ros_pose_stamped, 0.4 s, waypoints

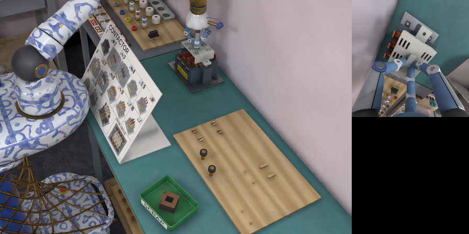R 676 21 1002, 4 -2 -100, -100 -3 -4, 7, tips 0 -19 147, 4 6 146, -7 6 143. Base. Camera -57 -1099 2006, 35 59 -73, 88 -47 4
pose: {position: {x: 0.6760, y: 0.0209, z: 1.0018}, orientation: {x: -0.718, y: 0.695, z: -0.022, w: 0.009}}
gripper: {position: 0.0071}
thumb: {thumb_x: 0.0000, thumb_y: -0.0188, thumb_z: 0.1467}
index: {index_x: 0.0041, index_y: 0.0056, index_z: 0.1458}
middle: {middle_x: -0.0069, middle_y: 0.0056, middle_z: 0.1431}
base: {forward: 0.0000, left: 0.0000, turn_left: 0.000}

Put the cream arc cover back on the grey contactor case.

pose: {position: {x: 0.6764, y: 0.0211, z: 0.9930}, orientation: {x: -0.718, y: 0.695, z: -0.022, w: 0.009}}
gripper: {position: 0.0000}
thumb: {thumb_x: 0.0000, thumb_y: -0.0015, thumb_z: 0.1380}
index: {index_x: -0.0133, index_y: -0.0080, index_z: 0.1319}
middle: {middle_x: 0.0056, middle_y: -0.0034, middle_z: 0.1344}
